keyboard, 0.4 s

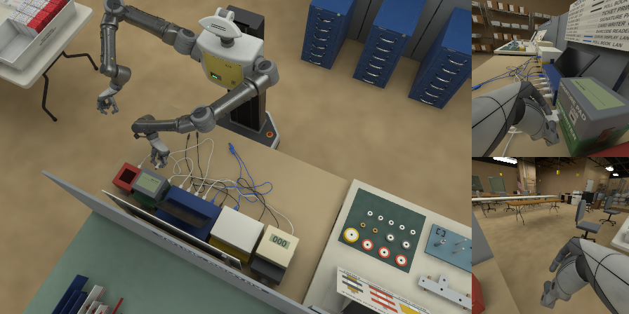R -746 1616 1032, 2 85 -53, -100 0 -5, 10, tips 17 32 122, 18 70 123, 7 47 80, -11 43 71. L -498 1738 778, -27 77 -58, -90 0 43, 2, tips 18 -39 122, 19 -65 123, 7 -48 68, -11 -47 60. Base. Camera 1838, -5 90 43, 100 5 0

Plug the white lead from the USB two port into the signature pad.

R> x1 L> a6 f2 s12 x2 thumb -1 2 2 index -1 -1 1
